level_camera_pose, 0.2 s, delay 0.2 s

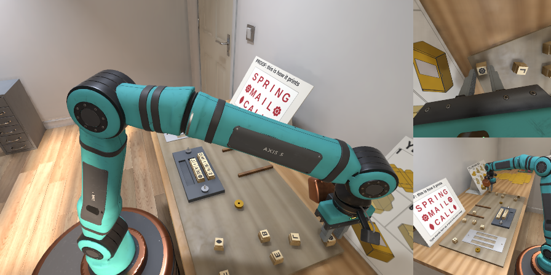R 309 549 322, 0 100 0, -98 0 -20, 29. Camera 1419, -1 58 81, 100 2 0
R577637331500600500402500480029

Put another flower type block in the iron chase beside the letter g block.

R577639331
